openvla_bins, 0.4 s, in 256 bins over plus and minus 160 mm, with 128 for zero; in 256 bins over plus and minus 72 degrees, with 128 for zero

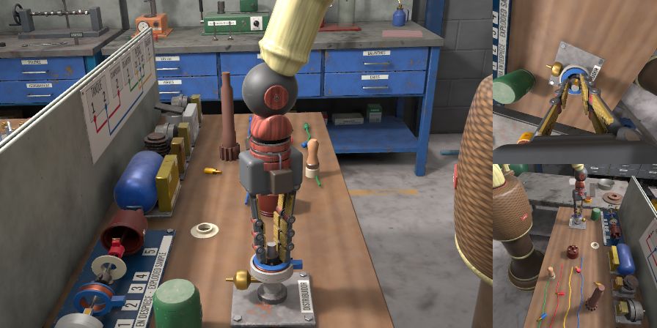R 43 144 851, 3 91 41, 93 -18 33, 24. Camera 1391, -3 -91 -41

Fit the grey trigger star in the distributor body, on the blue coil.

129 131 129 128 128 128 25
